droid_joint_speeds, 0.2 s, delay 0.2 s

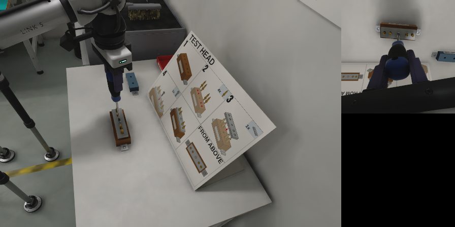R joints 73 106 -73 100 109 -103 -3, 686 -165 226, 1 0 -100, -56 83 0, 31. Torso joints 617. Camera 764 -582 617, 13 63 -77, 99 -5 13

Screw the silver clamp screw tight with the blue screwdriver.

[0.00, 0.03, -0.01, -0.04, 0.04, 0.01, -2.17, 0.80, -0.005]
